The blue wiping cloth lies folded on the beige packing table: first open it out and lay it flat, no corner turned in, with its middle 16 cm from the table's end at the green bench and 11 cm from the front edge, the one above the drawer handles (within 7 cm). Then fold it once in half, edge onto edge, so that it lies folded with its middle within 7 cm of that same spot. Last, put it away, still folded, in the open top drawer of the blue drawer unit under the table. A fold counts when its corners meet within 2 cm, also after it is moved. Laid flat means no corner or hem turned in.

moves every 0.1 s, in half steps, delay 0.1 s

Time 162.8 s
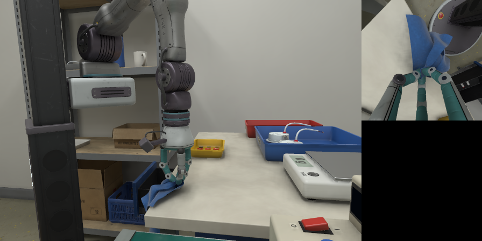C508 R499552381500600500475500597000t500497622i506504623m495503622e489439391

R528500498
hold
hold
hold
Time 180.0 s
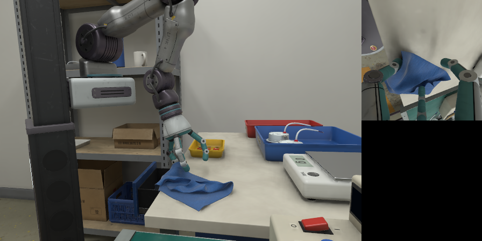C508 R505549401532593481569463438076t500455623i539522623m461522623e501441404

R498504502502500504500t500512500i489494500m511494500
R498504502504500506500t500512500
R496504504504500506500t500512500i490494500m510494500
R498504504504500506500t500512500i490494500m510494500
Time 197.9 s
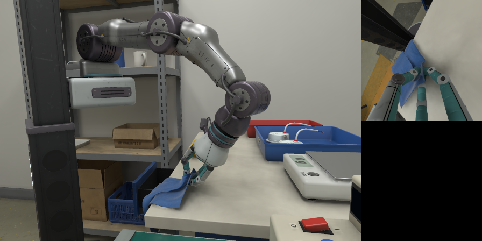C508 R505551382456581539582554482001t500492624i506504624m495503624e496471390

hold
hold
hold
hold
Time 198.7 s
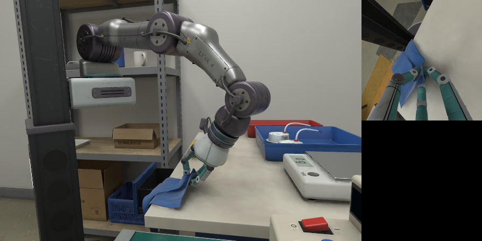C508 R505551382456581539582554482001t500492624i506504624m495503624e496471390

hold
R496488504506490496500
R494476506512480492500
R492466506518472488500
R492464508520470488500
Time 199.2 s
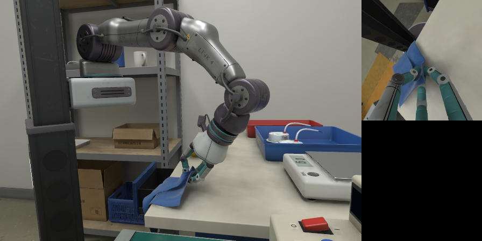C508 R504549383455580539585552489001t500492624i506504624m495503624e496468390

R492464508520468486500
R492466508520468486500
R490468508520468486500
R490470510520468486500
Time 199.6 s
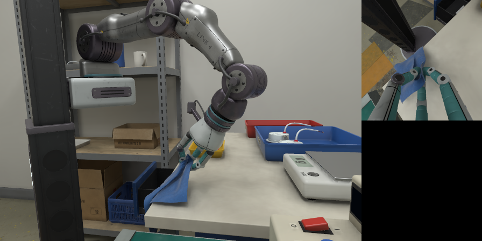C508 R503542384454579540589543515001t500492624i506504624m495503624e496461390

R492472510520468486500
R492474510518468484500
R492476510518468484500
R492478510518470486500
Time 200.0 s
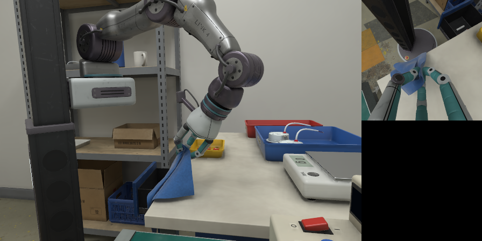C508 R501537386454579541587530540001t500492624i506504624m495503624e495454391

R494482508516474488500
R496486506512480490500
R496492504508488494500
hold
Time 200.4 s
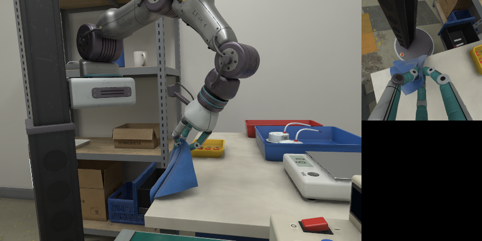C508 R500533387454579541579516558000t500492624i506504624m496503624e495449392

R500498502
hold
hold
hold
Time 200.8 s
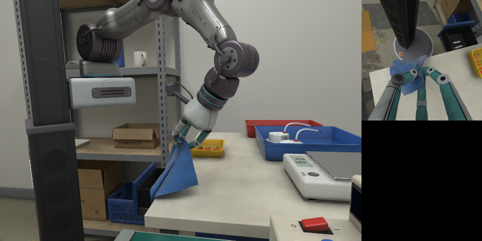C508 R499532387454579541578515560000t500492624i506504624m496503624e495449392

hold
hold
hold
R500504500496508504500
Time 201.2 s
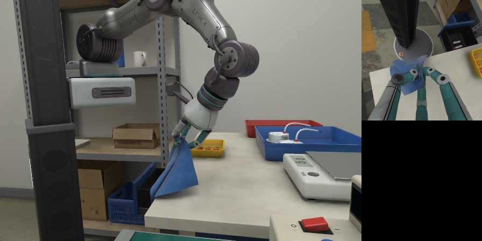C508 R499532387454579541578515560000t500492624i506504624m496503624e495449392

R500510500490516508500
R500514498484524512500
R500518498482530514500
R500520496482532516500
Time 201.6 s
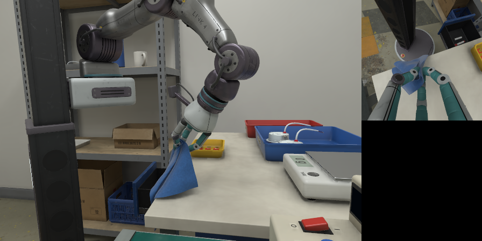C508 R500534387454579541583522551000t500492624i506504624m496503624e495450391

R502518496482532516500
R502518496482532516500
R502518496480532516500
R500520498480532516500
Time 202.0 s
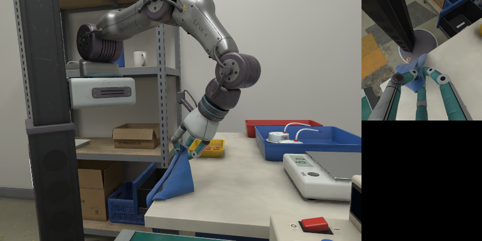C508 R500539386454578541589539525000t500492624i506504624m495503624e495456390

R500520496480532514500
R504522496480532514500
R512526494480530514500
R522532494480526512500
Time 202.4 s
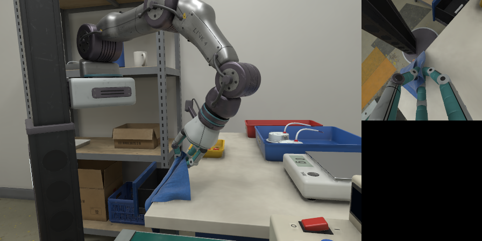C508 R501543385455579541586550498000t500492624i506503624m495503624e495461390

R532538492480522508500
R542534492480516500500
R548526492480510494500
R554516492478504486500
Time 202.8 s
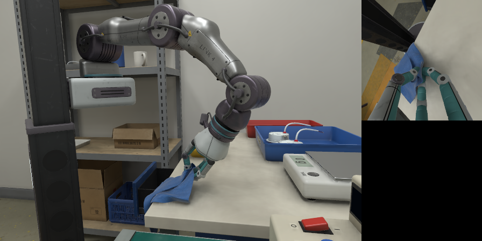C508 R507549383456582537582553481000t500491624i506503624m495503624e497468391

R556508494478500482500
R552502496480500480500
R542500496484500484500
R524500496492500490500
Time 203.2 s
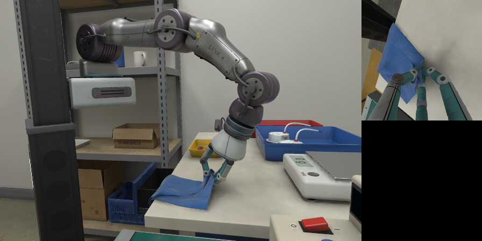C508 R519552381467591524588539472000t500491624i506503624m495503624e500467396

hold
hold
hold
hold
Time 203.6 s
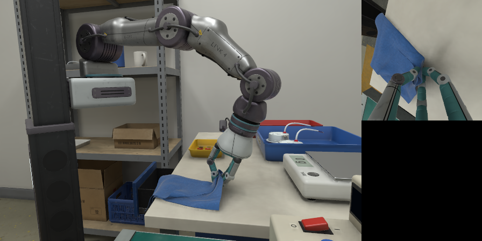C508 R521552381469592522589536471000t500491624i506503624m495503624e500467396

hold
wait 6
R516500512498492496500
R530500524498484494500
R540500532498480492500
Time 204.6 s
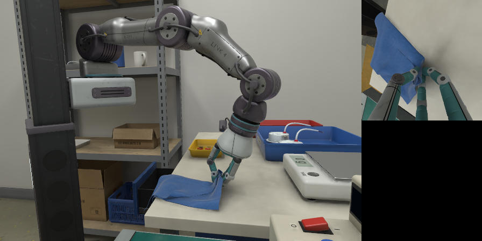C508 R522552381470593522589536473000t500491624i506503624m495503624e501467396

R538500532498480492500
R536500530498480492500
R534502528498482492500
R530502526498484492500
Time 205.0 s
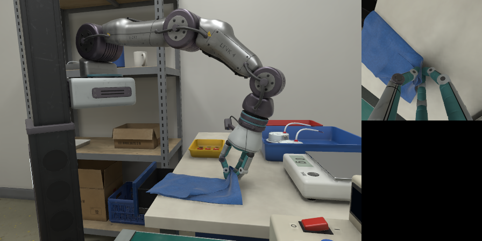C508 R531552388472595516595530487000t500491624i506503624m495503624e505467404

R524502520498486492500
R512500512
R504500504
hold
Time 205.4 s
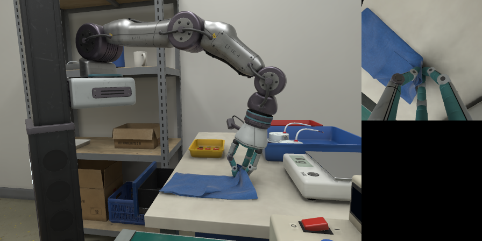C508 R536552392475596513596526494000t500491624i506503624m495503624e507467406

hold
hold
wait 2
R498500498
hold
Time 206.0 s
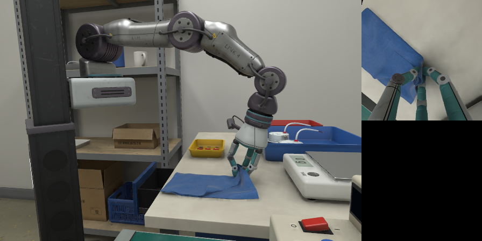C508 R536552392475596513596526494000t500491624i506503624m495503624e507467406

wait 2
Ri466480461m536479458
Rt500524482i474485473m528484471
Rt500505494i493496492m507496491
Rt500490499i510506499m489506499
Rt500488499i513507500m486508499
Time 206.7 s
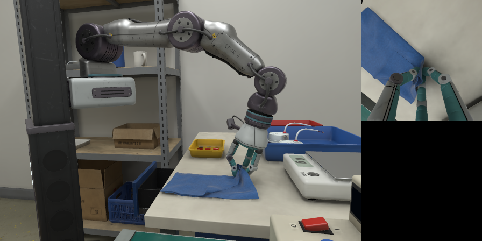C508 R535553391475596513596526494001t500490623i506503622m495503623e507467406

Rt500487501i515509502m484509501
Rt500494500i508505501m491505501
Ri502501501m497502501
Rt500501500
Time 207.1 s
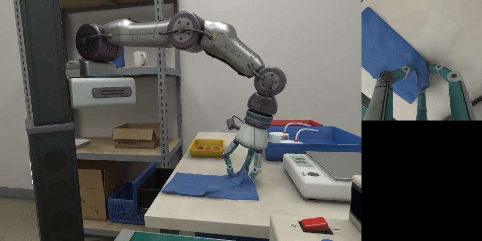C508 R535553391475596513596526494028t500479623i518510624m482510623e507467406

Rm501499500
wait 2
R500474502t500494500i505503499m495503500
R496448502500498498500t500482500i516509499m484509500
R476434506502488494500t500478500i520511500m480511500
R454438510502480490500
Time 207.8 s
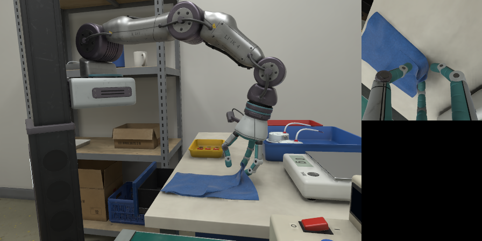C508 R535546392476596512597525495046t500469623i525515623m474515623e507462406

R436456516502472488500
R428476518502470488500
R426490520502468488500
R430492518502468488500
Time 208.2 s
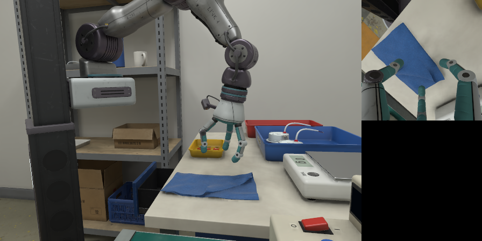C508 R523539395483598509598516514073t500457623i537522623m462522623e502440406

R442494516500474490500
R458496512500482494500
R478498508
R492498504
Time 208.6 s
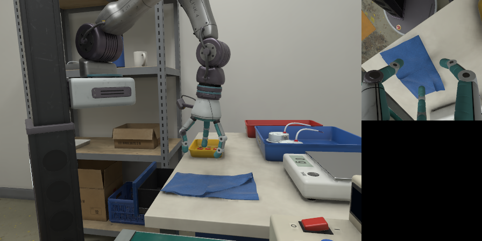C508 R512538397488599507595509530074t500456623i538522623m462522623e497431406

hold
hold
R502526504502500504500
R502552508504498506500
R502564510504500506500
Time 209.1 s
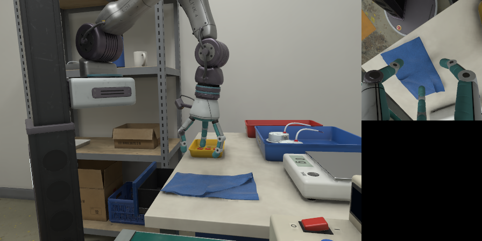C508 R512539398487599508595510531074t500456623i538522623m462522623e497432406

R502558508502500504500
R500542504
R500526502
R500512500500500500500
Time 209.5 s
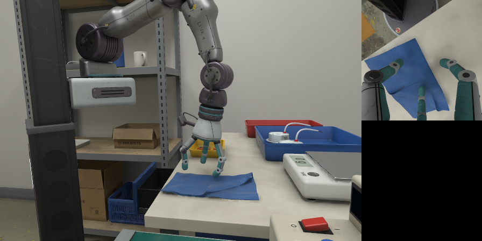C508 R512551399483598509594513531074t500456623i538522623m462522623e502443405

hold
hold
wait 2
R500502500
R500504500
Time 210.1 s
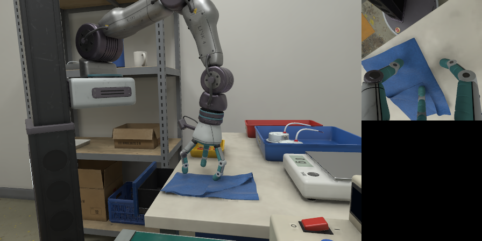C508 R512552399483598509594513531074t500456623i538522623m462522623e502444405

hold
hold
Rm499501501
R498504502
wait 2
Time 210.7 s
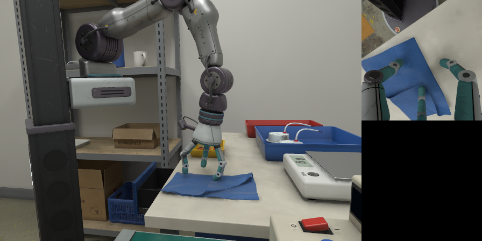C508 R513553399484598509594513531073t500456623i538522623m463522623e502444405

hold
R506504490m498501501
R514504480
R518504474
R518504474m495503501
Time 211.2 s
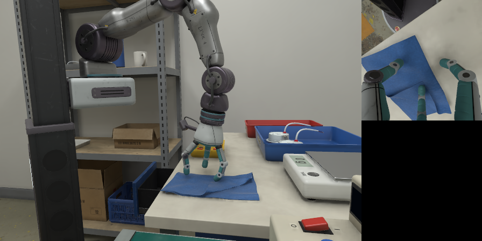C508 R514553397484598509594512531072t500456623i538522623m465520623e502445404

R518504474502500502500
R518504476m493504501
R518504476
R516504478m492505500
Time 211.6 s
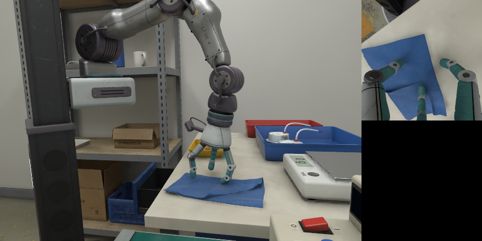C508 R517553392484598510594512531071t500456623i538522623m466520623e502448402

R510504484500500500500m491505500
Rm491505500
Rm491505500
hold
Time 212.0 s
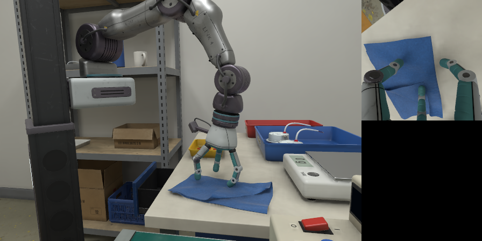C508 R520552389484598510594512531073t500456623i538522623m463521623e501450401

R502504500
R502502496
R504500492
R506500488
R508500486
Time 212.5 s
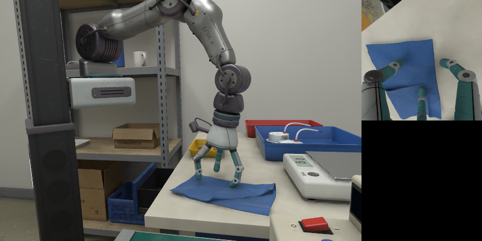C508 R520552388485598510594512531076t500456623i538522623m459524623e501450400

R508502484m498501501
R506502484
R504502488m500500501
hold
